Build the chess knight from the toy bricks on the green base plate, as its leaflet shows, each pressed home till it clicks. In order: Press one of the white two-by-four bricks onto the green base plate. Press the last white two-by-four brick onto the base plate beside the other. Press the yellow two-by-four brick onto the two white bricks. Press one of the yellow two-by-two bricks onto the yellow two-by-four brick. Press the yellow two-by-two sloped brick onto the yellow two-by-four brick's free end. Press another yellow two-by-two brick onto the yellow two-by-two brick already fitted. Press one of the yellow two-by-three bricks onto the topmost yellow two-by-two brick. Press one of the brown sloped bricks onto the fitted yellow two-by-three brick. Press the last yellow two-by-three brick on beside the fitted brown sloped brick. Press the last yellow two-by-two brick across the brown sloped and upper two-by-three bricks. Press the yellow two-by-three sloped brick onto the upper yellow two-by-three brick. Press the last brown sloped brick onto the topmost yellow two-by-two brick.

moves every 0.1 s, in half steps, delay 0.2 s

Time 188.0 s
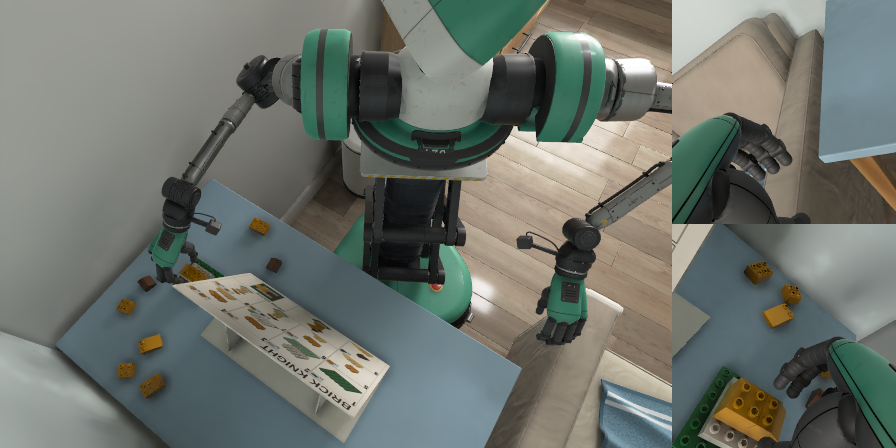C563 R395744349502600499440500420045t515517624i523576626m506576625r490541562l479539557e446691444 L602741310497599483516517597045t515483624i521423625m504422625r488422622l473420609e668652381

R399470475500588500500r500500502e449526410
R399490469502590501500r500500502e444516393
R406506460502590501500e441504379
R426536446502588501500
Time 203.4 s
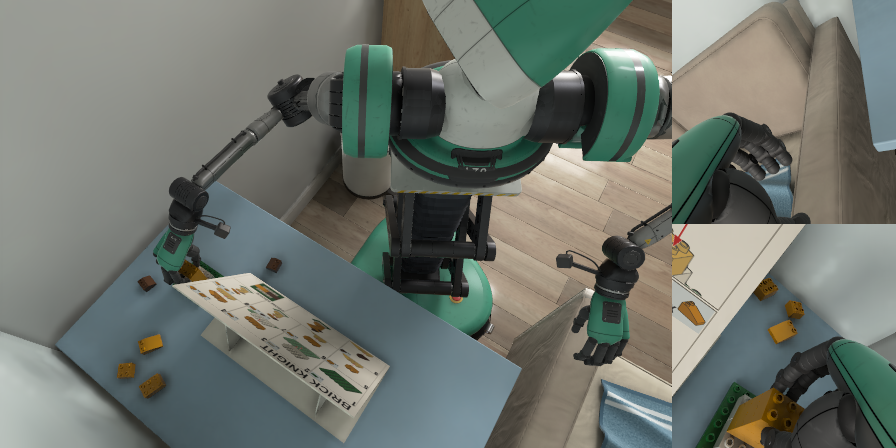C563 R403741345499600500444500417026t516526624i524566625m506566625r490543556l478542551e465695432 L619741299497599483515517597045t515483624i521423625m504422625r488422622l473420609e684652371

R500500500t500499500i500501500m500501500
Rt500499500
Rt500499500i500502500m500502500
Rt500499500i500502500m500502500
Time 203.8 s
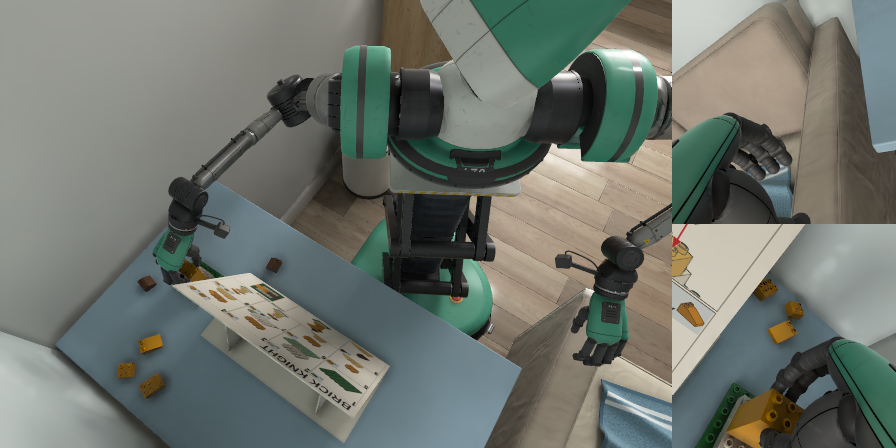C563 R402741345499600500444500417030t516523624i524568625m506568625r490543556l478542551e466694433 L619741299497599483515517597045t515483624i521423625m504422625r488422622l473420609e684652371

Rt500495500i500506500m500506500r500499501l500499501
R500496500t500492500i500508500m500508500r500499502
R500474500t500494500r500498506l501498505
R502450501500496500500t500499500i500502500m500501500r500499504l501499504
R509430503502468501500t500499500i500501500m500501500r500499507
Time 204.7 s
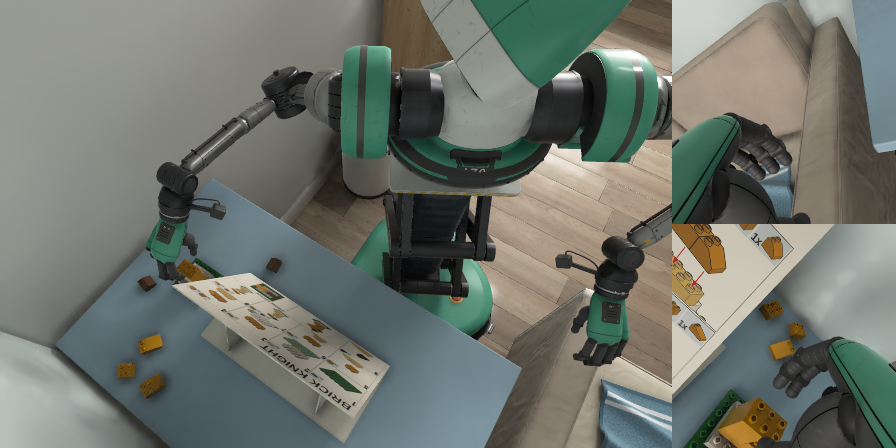C563 R406725346499600501470501404046t515516624i524577625m507577625r490540565l478540556e460686435 L619741299497599483515517597045t515483624i521423625m504422625r488422622l473420609e684652371

R559486513506410500500l500500502
R559492515504410499500e482504479
R557496514504412499500e480510472
R555500513506412500500l501500501
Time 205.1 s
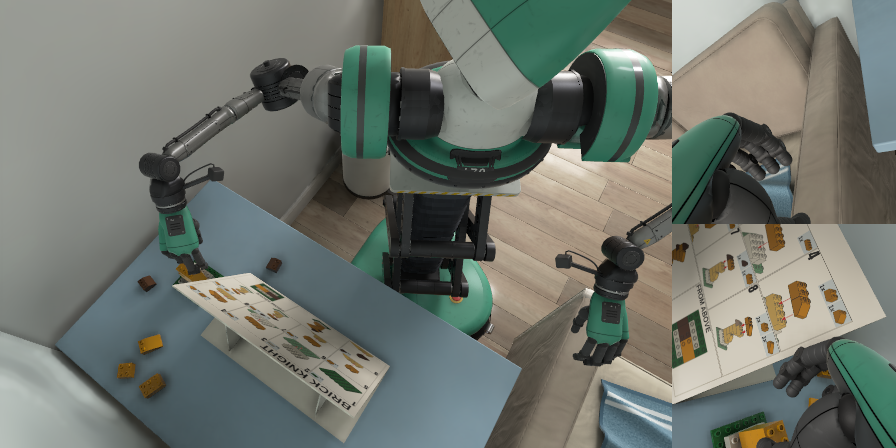C563 R417721349496600504534505406046t515516624i524577625m507577625r490540566l478539558e456684434 L619741299497599483515517597045t515483624i521423625m504422625r488422622l473420609e684652371

R555506513506410502500
R553512513505410504500
R550518514505410504500
R548526513505412504500
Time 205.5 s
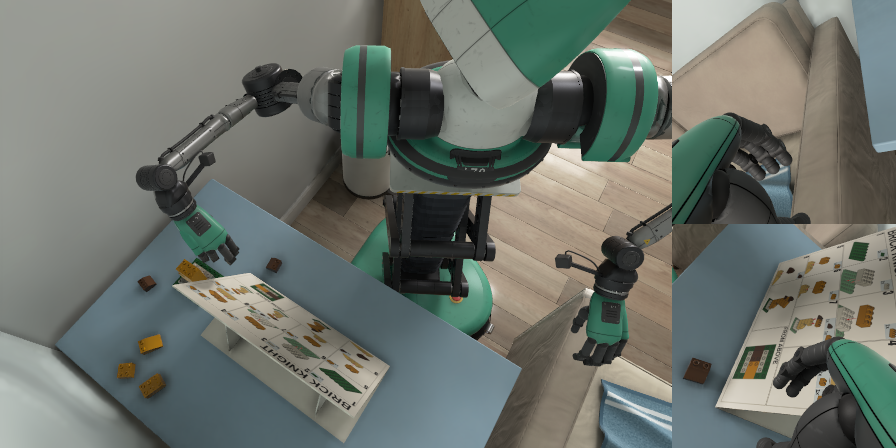C563 R429721352492600503584508446046t515516624i524577625m507577625r490540566l479539559e451682430 L619741299497599483515517597045t515483624i521423625m504422625r488422622l473420609e684652371

R545532512503412503500e474476484
R540540512501412504500e474472484
R536546511501412504500t500501500
R531552509501412504500
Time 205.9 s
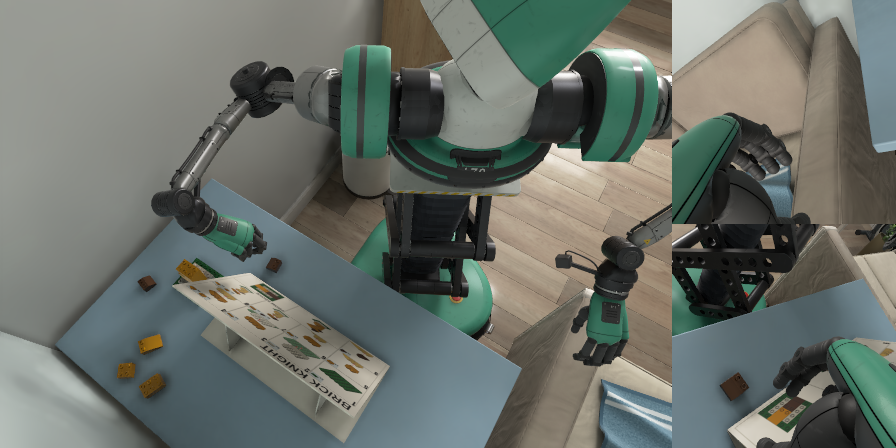C563 R438727355488599498599512509046t515516624i524577625m507577625r490540566l479539559e446677427 L619741299497599483515517597045t515483624i521423625m504422625r488422622l473420609e684652371

R527556508501412504500
R525560507499416504500
R523562508497422503500
R521554507497442501500
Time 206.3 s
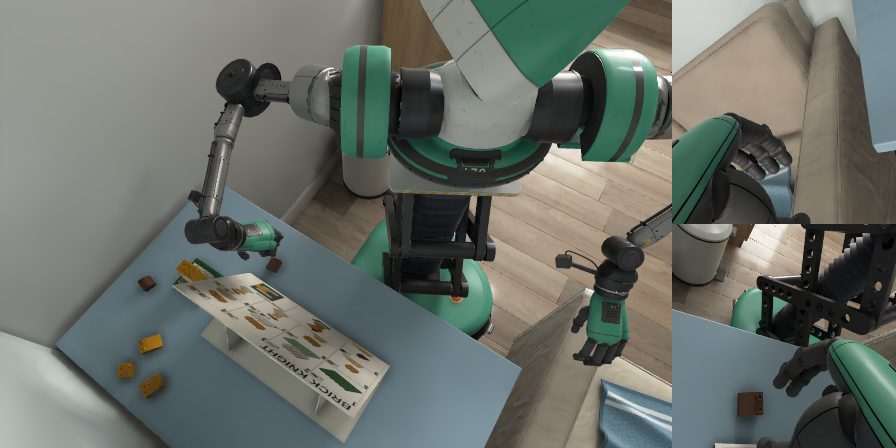C563 R445738356488599490573515567046t515516624i524577625m507577625r490540566l479539559e441672421 L619741299497599483515517597045t515483624i521423625m504422625r488422622l473420609e684652371

R517540506500466500500e497508490
R509522503500484500500e505516498
Re504508501
hold
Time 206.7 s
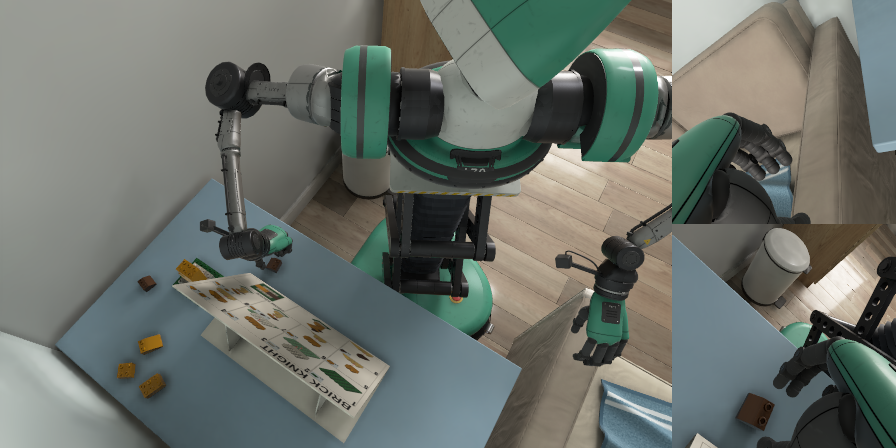C563 R449749358492599485544517588046t515517624i524577625m507577625r490540566l479539559e439673419 L619741299497599483515517597045t515483624i521423625m504422625r488422622l473420609e684652371

hold
R503524503500502500500
R507548509t500503500i500497500m500497500
R503554503500502500500t500508500i500491500m500492500
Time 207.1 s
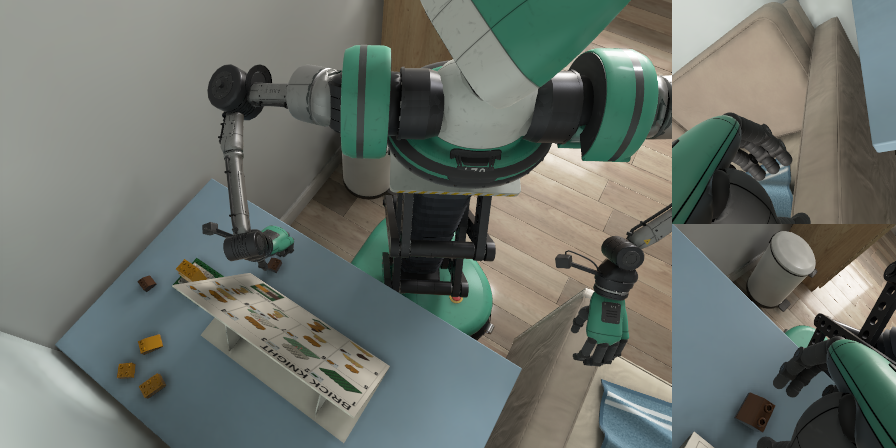C563 R449750358493599485543517589046t515517624i524577625m507577625r490540566l479539559e439673419 L619741299497599483515517597045t515483624i521423625m504422625r488422622l473420609e684652371

R499546497t499512500i500488500m500488500
R497528497t499511500i500489500m500488500
Rt500502500i500497500m500495500
Rt501510497i499495498m499497498r500500499l500500499
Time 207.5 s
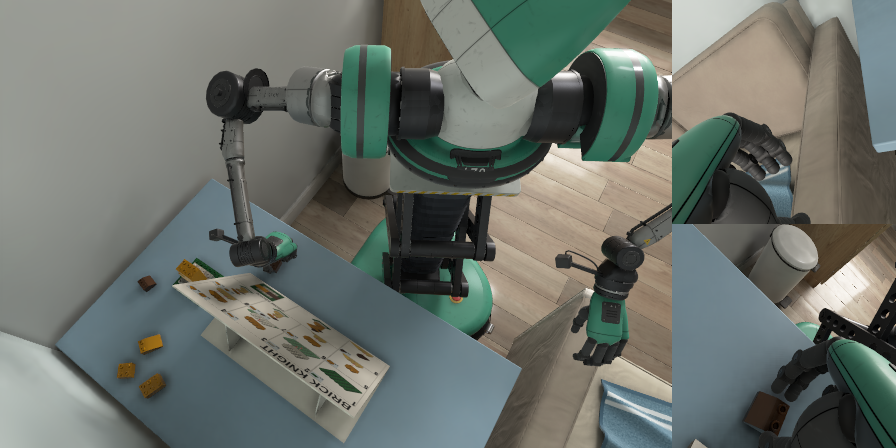C563 R450760358492599485544517588030t515524625i524568626m507569626r490540566l479539559e438674415 L619741299497599483515517597045t515483624i521423625m504422625r488422622l473420609e684652371

Rt503522493i498491497m499492496r500500497l500500497
Rt504531489i498487496m499488495
Rm500488495r500500497
R500496500t503529490i498485496m500486495r500500497l501501498
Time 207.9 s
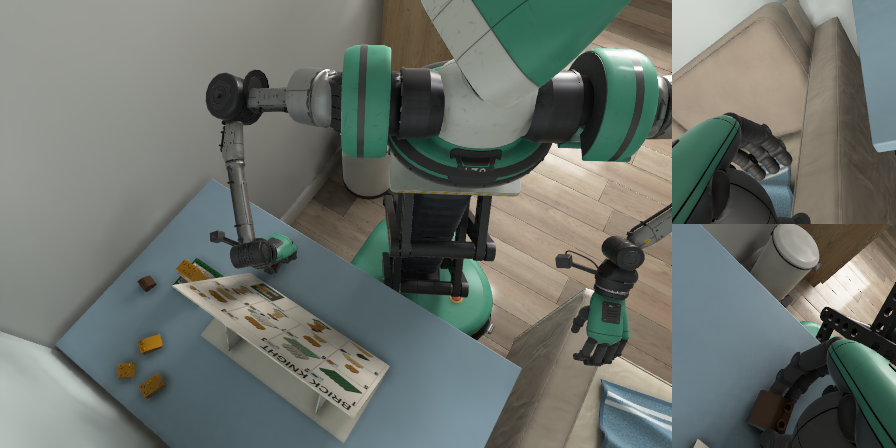C563 R450761358492599485544517588027t515525624i524566625m506567625r490540564l479540558e438674415 L619741299497599483515517597045t515483624i521423625m504422625r488422622l473420609e684652371

R500476500i498484495l501501498
R496450501500506500500r500500497l501501498
R483436500500534500500r500500497l500500498
R468436501500566500500
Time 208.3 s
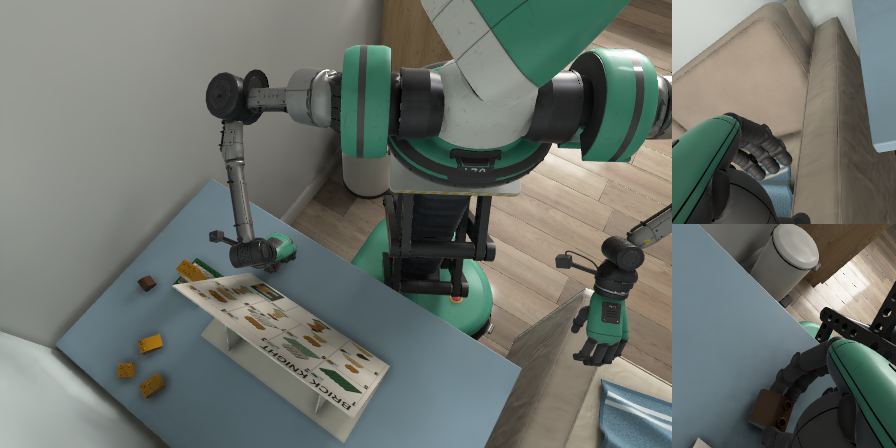C563 R450757358492599485545517588026t515526624i524567626m507567625r490540561l479540555e439673418 L619741299497599483515517597045t515483624i521423625m504422625r488422622l473420609e684652370

R457448502501584498500r500501497l500500498
R453458500499588497500
R452466498498590499500
R454468498500590500500t504529490r500501499l500501499e527520520
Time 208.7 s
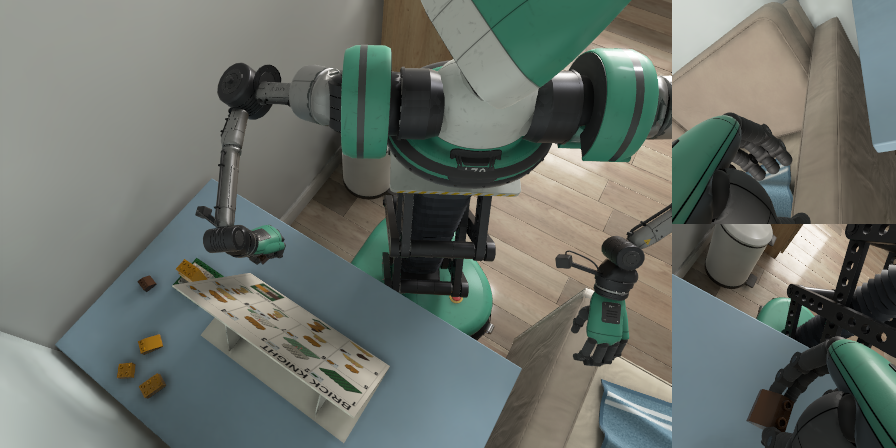C563 R442745358487599490580516558026t515526624i525566625m507567625r490541558l479541553e446678425 L619741299497599483515517597045t515483624i521423625m504422625r488422622l473420609e684652371

R456472499500588500500
R458474500500588500500
R458474498499588502500r499501499
R456474497499588502500
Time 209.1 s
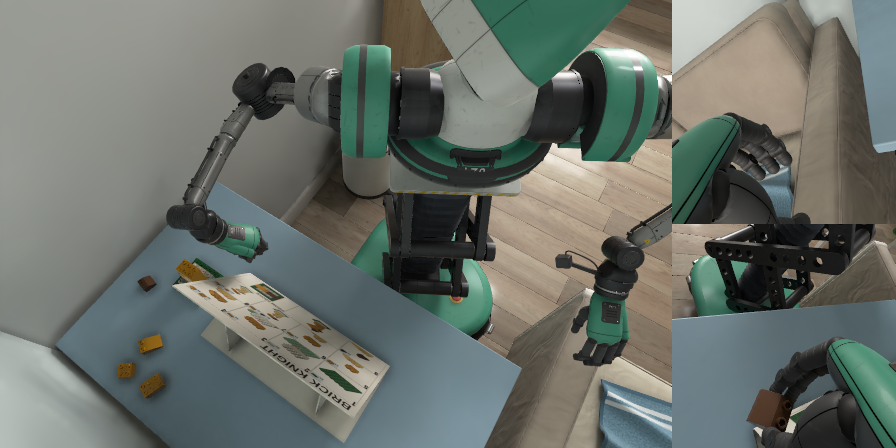C563 R433739358484599500599516497026t515526624i525566625m507567625r490542557l478541551e452683429 L619741299497599483515517597045t515483624i521423625m504422625r488422622l473420609e684652370

R456476499500588500500
R458476498498588499500
R458476498499588502500e525512513
R455474495499588502500e519510511
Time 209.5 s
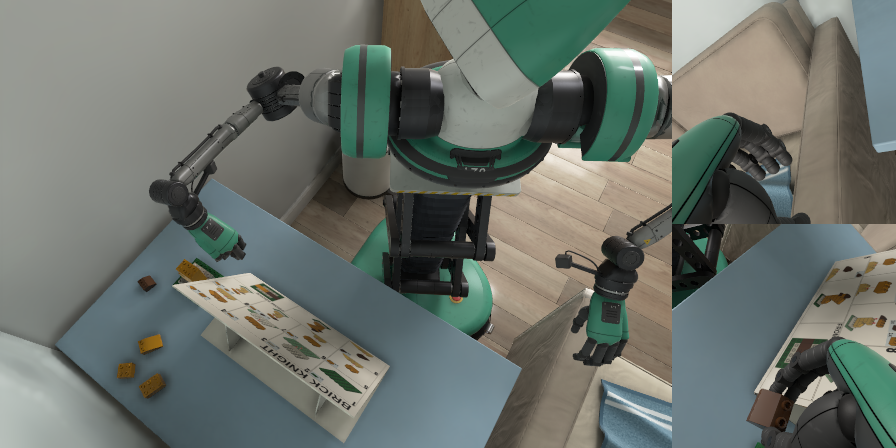C563 R423733358487599511576517437026t515526624i525566625m507567625r490542556l478542551e458688432 L619741299497599483515517597045t515483624i521423625m504422625r488422622l473420609e684652370

R455474488499588502500
R457476483500588500500
R467480469500586500500
R475488457499586502500
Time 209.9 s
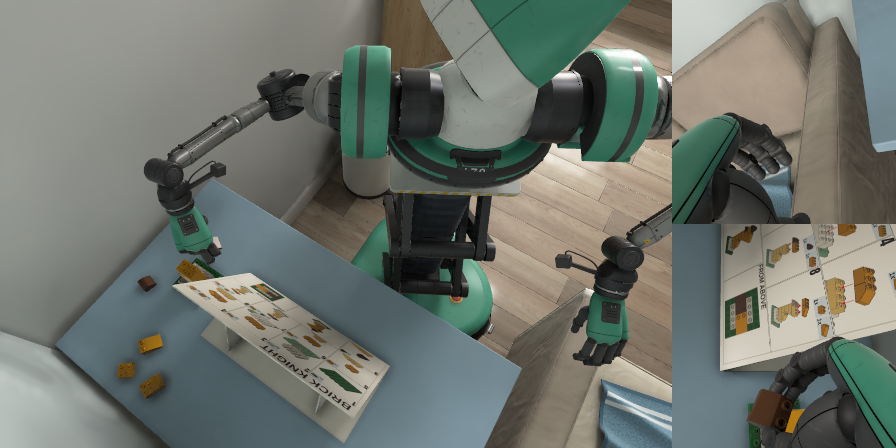C563 R414728356496598517522517404026t515526624i525566625m507567625r490542556l478542551e461691432 L619741299497599483515517597045t515483624i521423625m504422625r488422622l473420609e684652371

R480500448499584502500
R481512446499578502500
R476518460499558502500
R473518475499536502500
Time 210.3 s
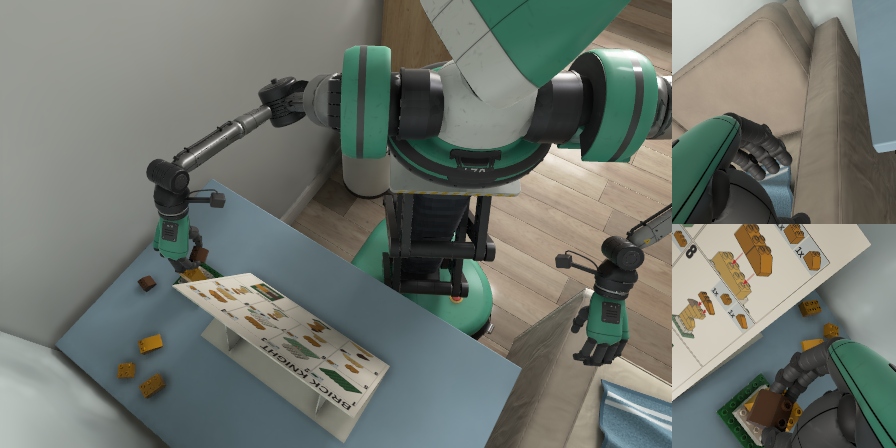C563 R409727347507598516461518410026t515526624i525566625m507567625r490542556l478542551e459694428 L619741299497599483515517597045t515483624i521423625m504422625r488422622l473420609e684652371

R483510490
R494504498502504501500
Rt505529490i497484495m498485494
R502500501499500502500
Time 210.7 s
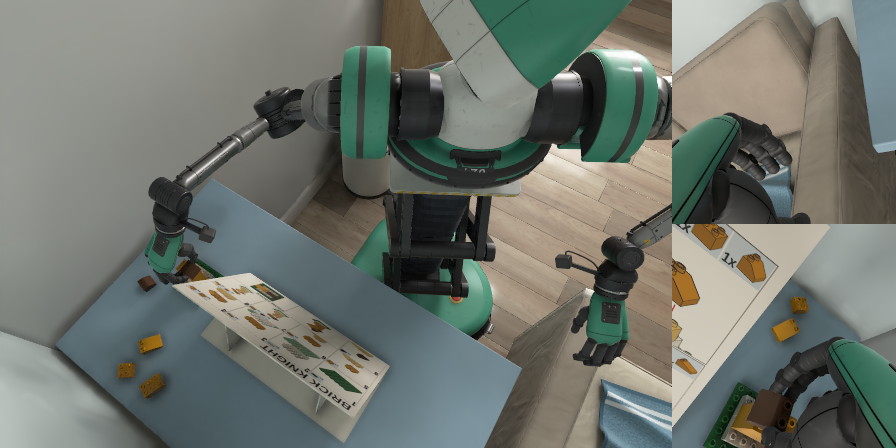C563 R405730343510598514441518421026t515526624i525566625m507567625r490542556l478542551e458695424 L619741299497599483515517597045t515483624i521423625m504422625r488422622l473420609e684652371

hold
hold
R499506502496494501500
R500514506490492503500
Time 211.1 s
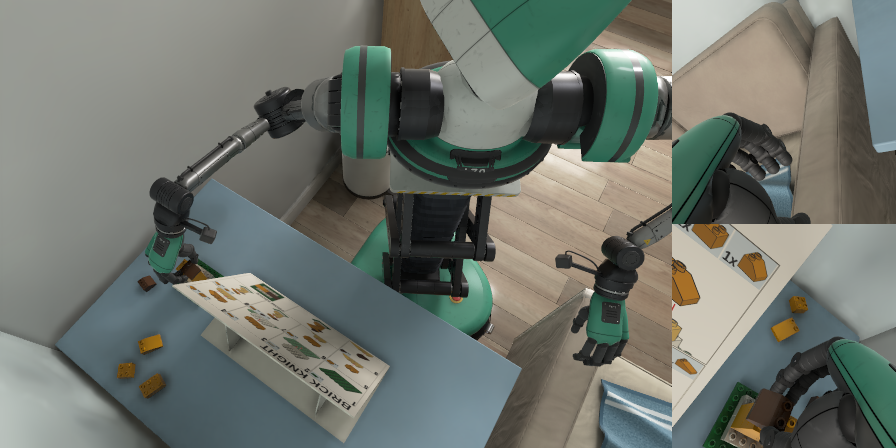C563 R405730343510599514441517421026t517525624i524567626m506566625r490542556l478542551e458695425 L619741299497599483515517597045t515483624i521423625m504422625r488422622l473420609e684652371

R501518504493494502500
R499516502
R500512500t502529490m500487495
R500510500
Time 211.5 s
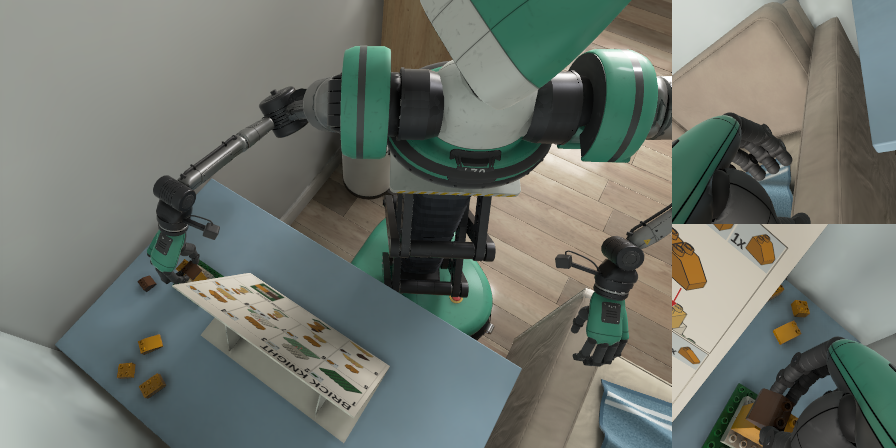C563 R405733343508599510444513418026t517525624i524567626m506566625r490542556l478542551e461697426 L619741299497599483515517597045t515483624i521423625m504422625r488422622l473420609e684652371

R500510500
R500512500
R500514500
R500516500
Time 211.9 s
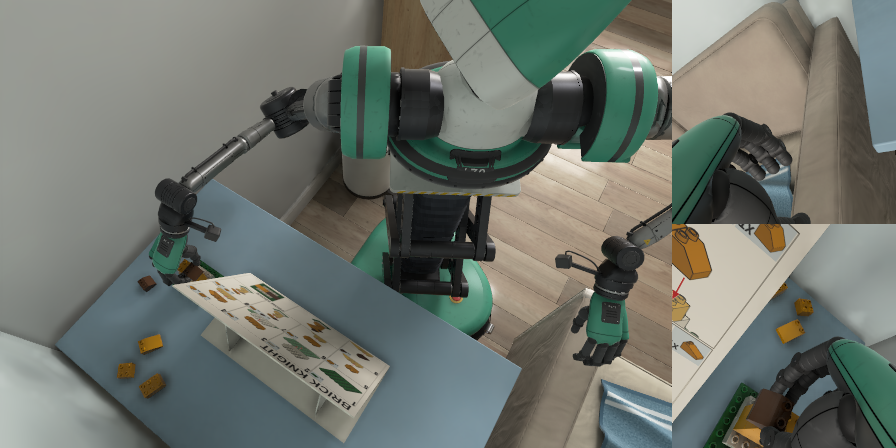C563 R405735343508599510444513418026t516525624i524567626m506567625r490542556l478542551e461697426 L619741299497599483515517597045t515483624i521423625m504422625r488422622l473420609e684652371

R499514502
hold
Rt502529490m500487494
hold
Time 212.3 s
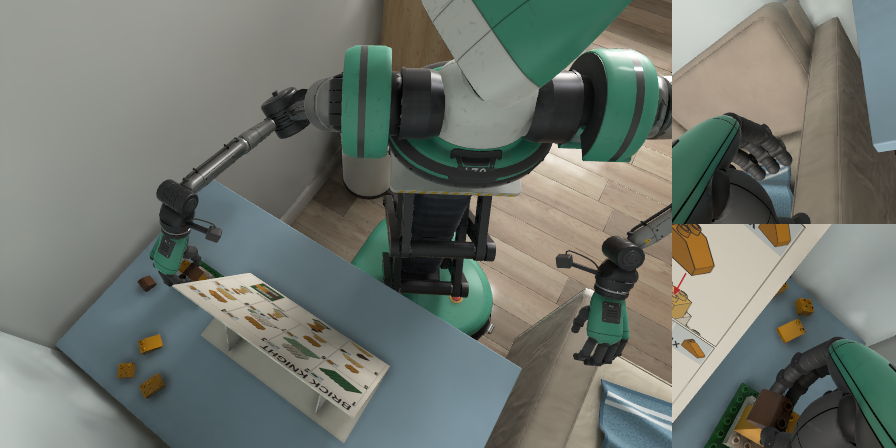C563 R405736343508599510444513418026t516525624i524566625m506566625r490542556l478542551e462697426 L619741299497599483515517597045t515483624i521423625m504422625r488422622l473420609e684652371

R500512500t501522493i498488496m500490496
R500506500500500500500t500508498i499496499m499497499
R500500500t500499500i500501500m499501500
R500498500i500502500m500502500
Rt500499500i500502500m500502500
Rt500499500i500502500m500502500
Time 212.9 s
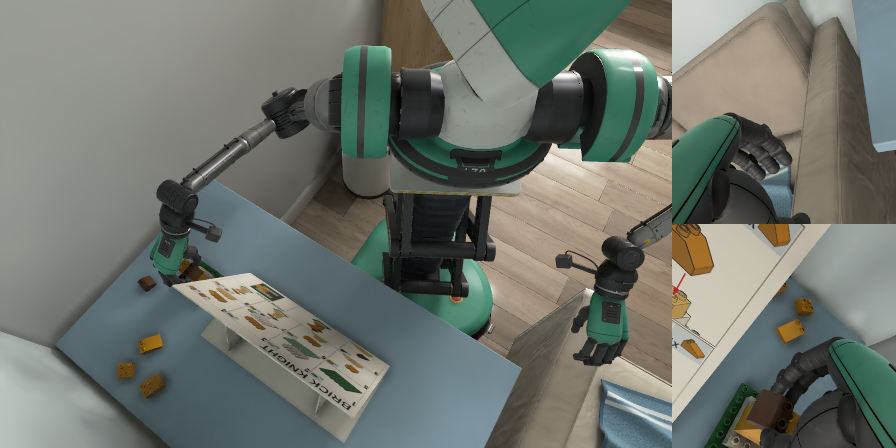C563 R405735343508599510444513418030t516523624i524567625m506568625r490542556l478542551e462697426 L619741299497599483515517597045t515483624i521423625m504422625r488422622l473420609e684652371

Rt500495500i500506500m500505500r500499501l500499501
Rt500493500i500508500m500508500r501497503l500498504
R500496500t500495500r500498506l500499503
R500476500l501498503
R499454496500496500500r500500503l501499504
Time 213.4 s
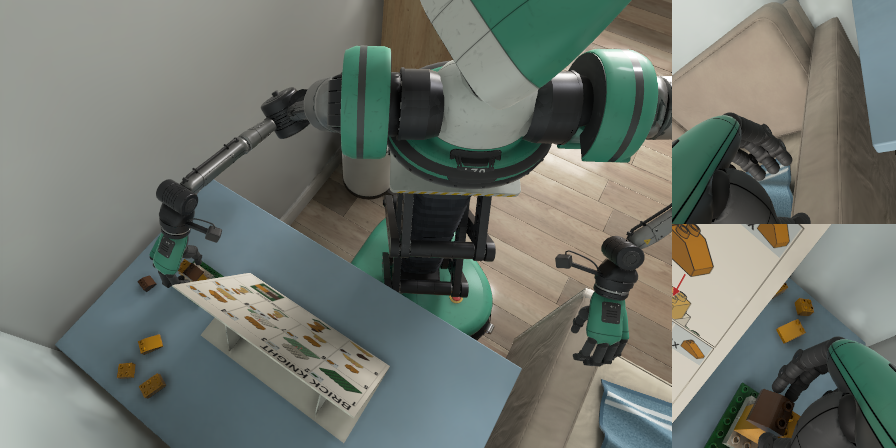C563 R405735343508599510444513418043t516518624i524575625m506575625r490540558l478540554e462697426 L619741299497599483515517597045t515483624i521423625m504422625r488422622l473420609e684652371

R488434468497480501500t499500500r500500502l501499504
R477426434496460501500r500500502l500501503
R468438406494440500500r500500502l500500502
R464458392493428502500r500500502
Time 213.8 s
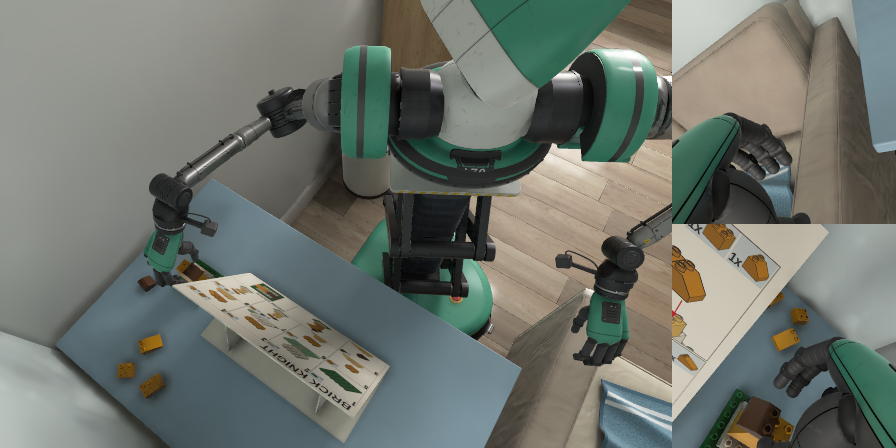C563 R403725338506599509453511413046t515516624i524577625m506577625r490540563l479539558e453693421 L619741299497599483515517597045t515483624i521423625m504422625r488422622l473420609e684652371

R461474388493430502500r500500502
R463484395492438499500
R471498422494458500500
R480510450496480501500
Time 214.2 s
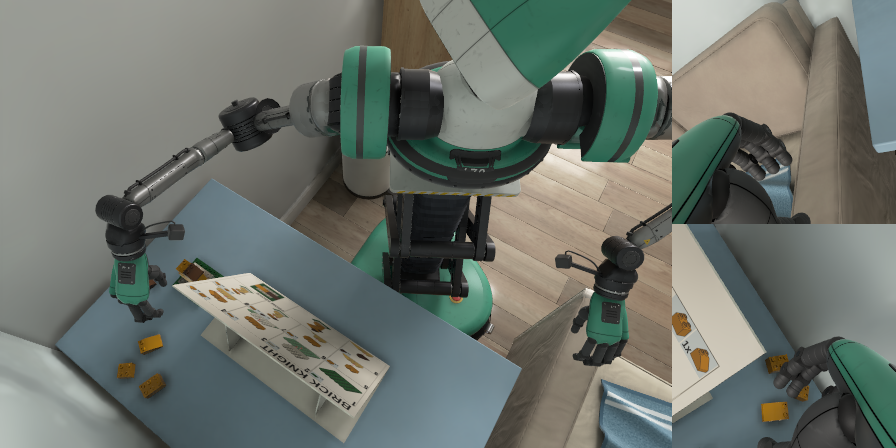C563 R395717316502600507500507400046t515516624i524577625m506577625r490540565l478539559e436681401 L619741299497599483515517597045t515483624i521423625m504422625r488422622l473420609e684652371

R491512478497492501500
hold
R500502500
hold
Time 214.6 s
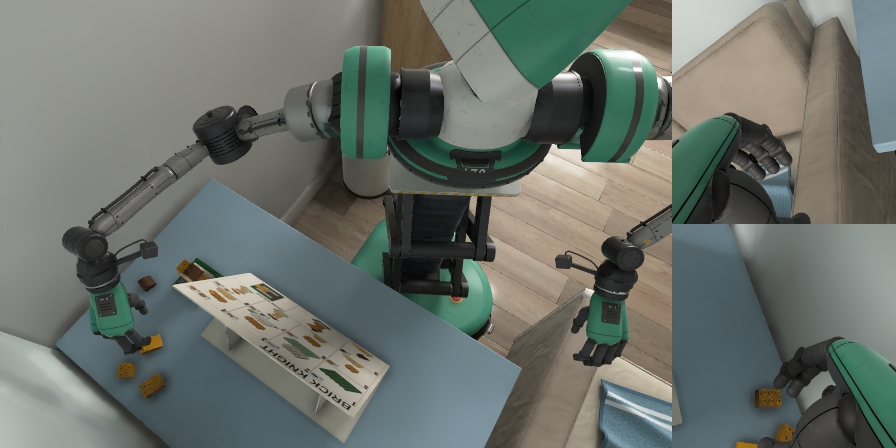C563 R392718307502600506515505401046t515517624i524577625m506577625r490540566l478539559e433676394 L619741299497599483515517597045t515483624i521423625m504422625r488422622l473420609e684652371

hold
hold
R499500504500502500500 B500500502
R497500508 B499499503
R498500510500502500500 B499498504
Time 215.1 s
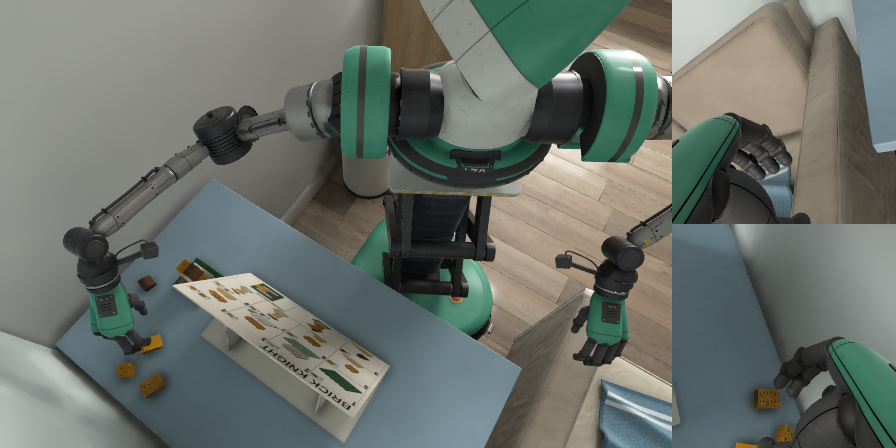C563 R392718307501600505515505401046t515517624i524577625m506577625r490540566l478539559e434677394 L619741299497599483515517597045t515483624i521423625m504422625r488422622l473420609e684652371

R496500511500502500500 B499498506
R495500513500504500500 B498498507
R494500515 B498498508
R496498518500504500500e503500514 B498497509
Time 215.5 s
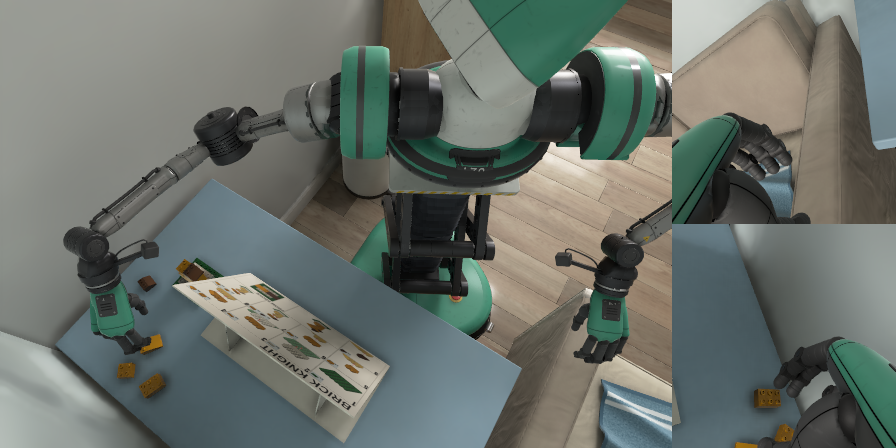C563 R392718307501600505515505401046t515517624i524577625m506577625r490540566l478539559e433678394 L620741301498599483514517598045t515483624i521423625m504422625r488422622l473420609e684652374

R495498519500504500500 B497497510
R491500522500504500500 B497497511
R490502526500506500500 B497496513
R492500525500506500500 B497495514
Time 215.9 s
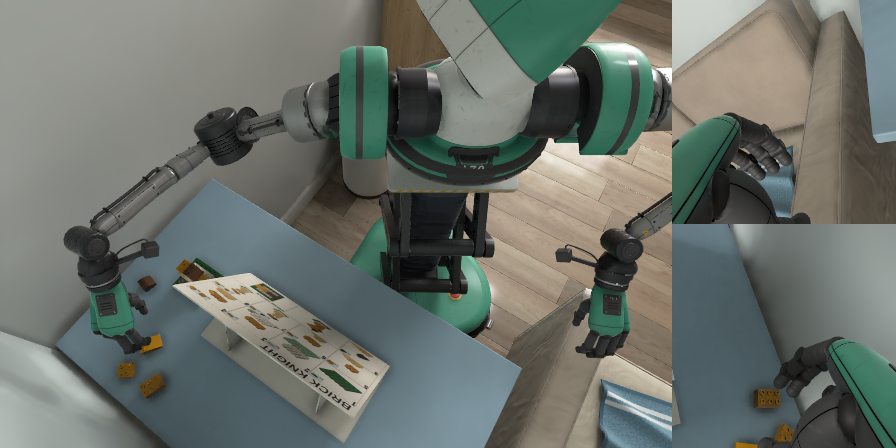C563 R392718308501600505515505401046t515517624i524577625m506577625r490540566l478539559e433679395 L621741304498599483511517598045t515483624i521423625m504422625r488422622l473420609e683652378

R491500527501506498500 B496495515
R489500530500506500500 B496496516
R490500533500506500500 B496495517
R490498535502508501500 B496495517
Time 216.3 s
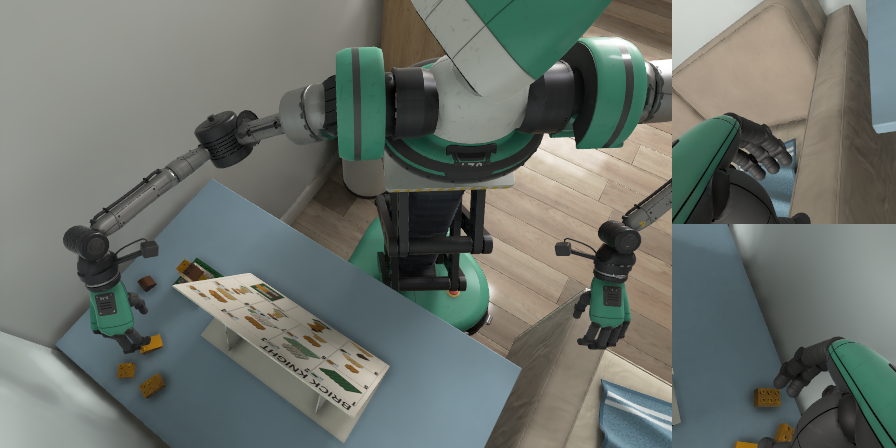C563 R391718307502600504514504401046t515517624i524577625m506577625r490540566l478539559e433681395 L623741309499599483506517598045t515483624i521423625m504422625r488422622l473420609e682652386

R488500534502508501500 B496494519
R487502536500508500500 B495494520
R487500538500508500500 B495493520
R486500543501508498500 B495494520
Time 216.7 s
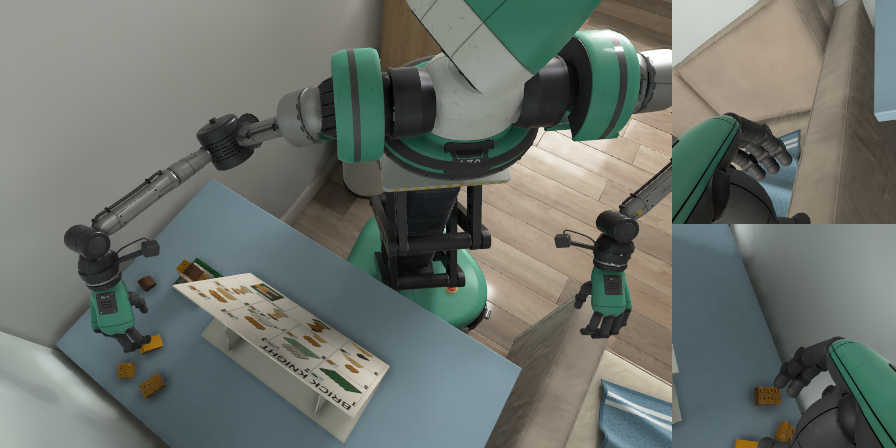C563 R391718308501600505514504401046t515517624i524577625m506577625r490540566l478539559e433684395 L626741314500599483501517599045t515483624i521423625m504422625r488422622l473420609e680652395

R487498541501508498500 B495494522
R488500541500510500500 B494493523
R486500543500510500500 B494492523
R483502546502510501500e509504531 B495493523
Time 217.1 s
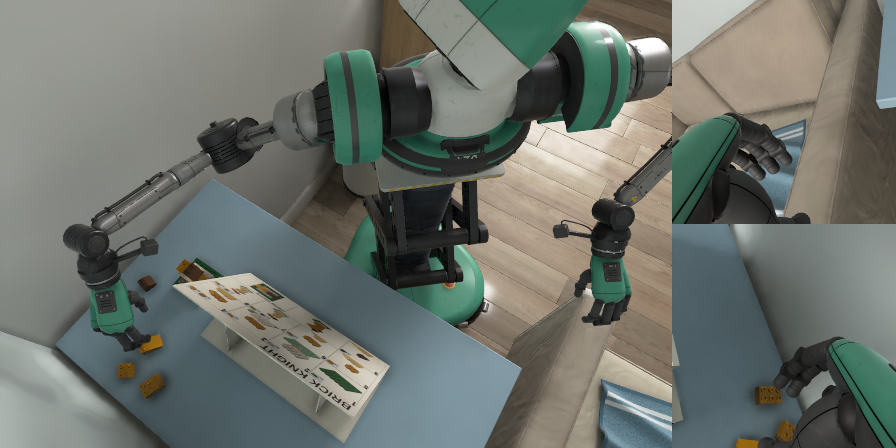C563 R391718308502600504514504401046t515517624i524577625m506577625r490540566l478539559e432687395 L628741321501599483495517598045t515483624i521423625m504422625r488422622l473420609e677652405

R485502545502510501500 B495493524
R487498544500510500500 B494492524
R485498546501510498500 B494492525
R485500548501510498500 B494493525
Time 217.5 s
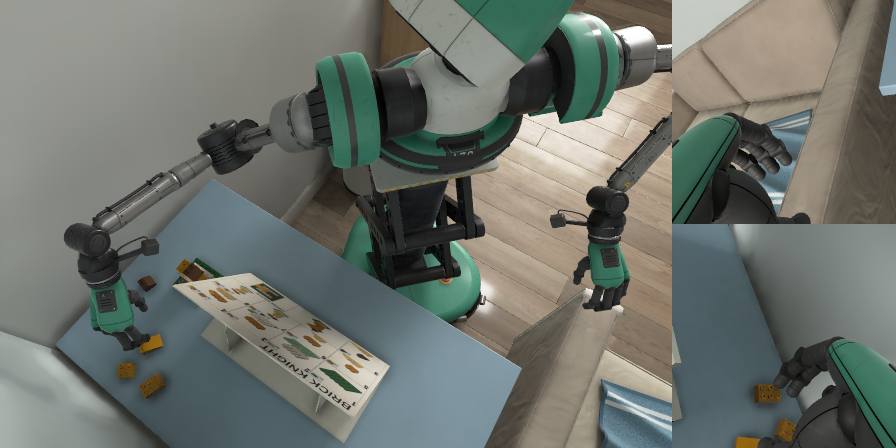C563 R391718309501600505513504401046t515517624i524577625m506577625r490540566l478539559e432688395 L630741329502599483488517598045t515483624i521423625m504422625r488422622l473420609e672652416

R484502548500510500500 B494493525
R486500547500510500500 B494492525
R485500547500510500500 B494492526
R483500548503510500500 B494492526
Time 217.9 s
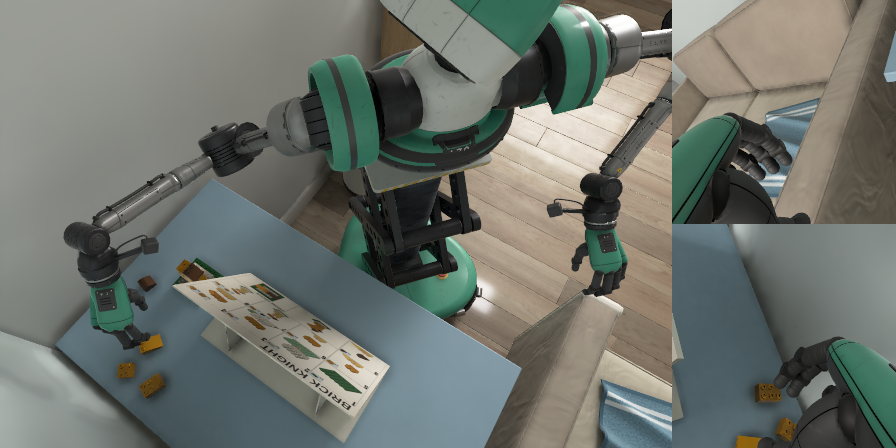C563 R391718309502600504513504401046t515517624i524577625m506577625r490540566l478539559e432690395 L631741338503599483480517597045t515483624i521423625m504422625r488422622l473420609e667652427

R483500549503510500500 B494492525
R487500547500510500500 B494492525
R486500547500510500500 B494492525
R485500547500510500500 B494492525
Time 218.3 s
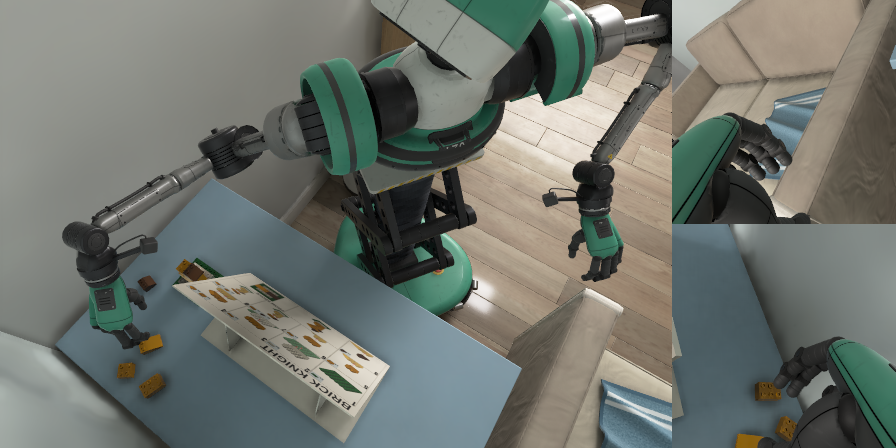C563 R390718310502600505513505401046t515517624i524577625m506577625r490540566l478539559e431692395 L632741346505599483473517595045t515483624i521423625m504422625r488422622l473420609e661652438

R485500545500510500500 B494493525
R486500546500510500500 B494493524
R486500547501510499500 B494493524
R486500544502510499500 B494493524
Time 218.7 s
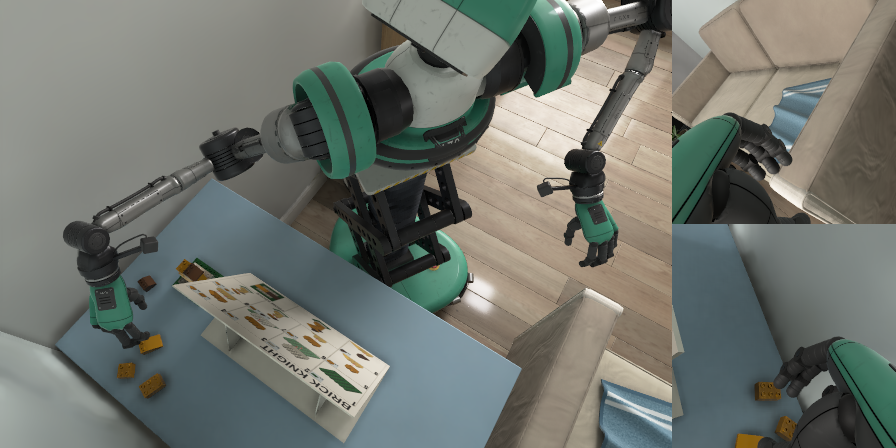C563 R390718310501600504513504401046t515517624i524577625m506577625r490540566l478539559e431693395 L632741354506599484466517593045t515483624i521423625m504422625r488422622l473420609e654652449

R485500541500510500500 B495493523
R487500541500510500500 B495493522
R488500540500508500500 B495493521
R487498540500508500500e509496528 B495493521
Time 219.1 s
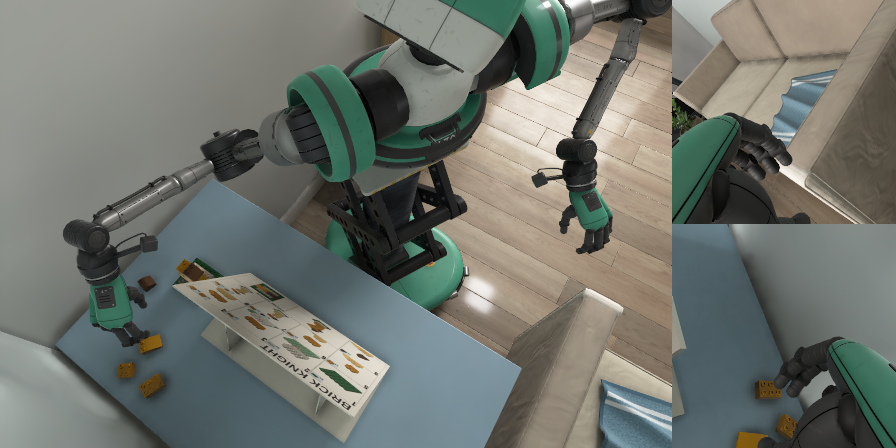C563 R390718311502600505512504401046t515517624i524577625m506577625r490540566l478539559e432694394 L632741362507599484460517590045t515483624i521423625m504422625r488422622l473420609e648652458

R487500539500508500500 B495494520
R488500535500508500500 B495494520
R489500534500508500500 B495494519
R491500533503508501500 B496494518
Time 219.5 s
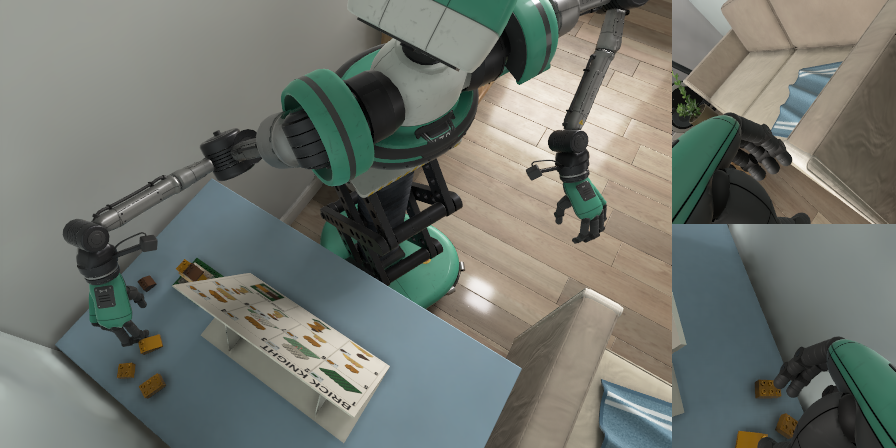C563 R390718311502600504513504401046t515517624i524577625m506577625r490540566l478539559e431694395 L631741369508599485455517587045t515483624i521423625m504422625r488422622l473420609e641652465

R489500531503506501500 B496495516
R490500530500506500500 B496495516
R492500529500506500500 B496496515
R492500526500506500500 B497496514
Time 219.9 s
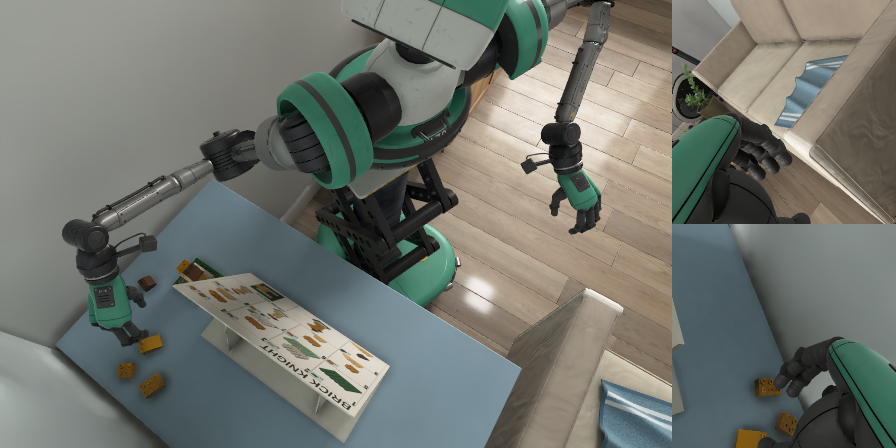C563 R390718311501600505513505401046t515517624i524577625m506577625r490540566l478539559e431694395 L630741375509599485450517585045t515483624i521423625m504422625r488422622l473420609e635652472

R493498523500506500500 B497496512
R494500522 B497496511
R495500519500504500500 B497497510
R493500517 B498498510
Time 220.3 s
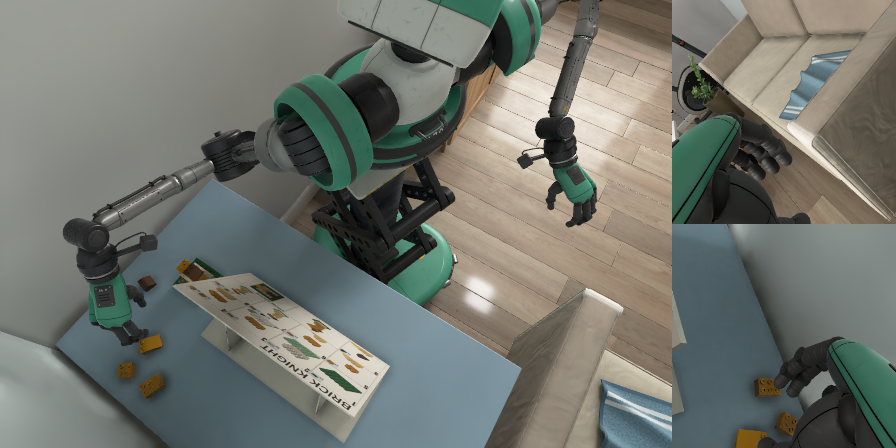C563 R389718311501600505512505401046t515517624i524577625m506577625r490540566l478539559e431694395 L629741379509599486447517583045t515483624i521423625m504422625r488422622l473420609e630652476

R495500516500504500500 B498498508
R498498513 B499498507
R497498508502502499500 B499498505
R497500506 B499498504
